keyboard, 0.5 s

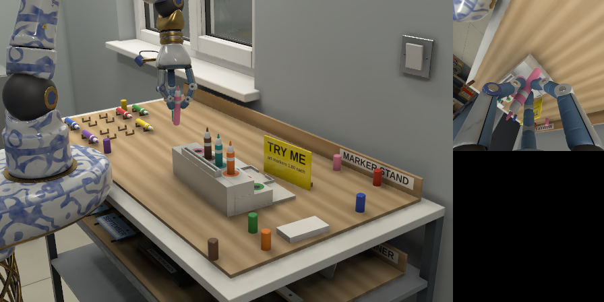R -135 424 1405, 5 96 -29, 69 18 70, 13, tips 0 -14 147, 10 7 145, -15 9 146. Base. Camera 612, -1 37 93, 100 2 0

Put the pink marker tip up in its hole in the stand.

> d48 f2 s56 k8 e2 l4 x13
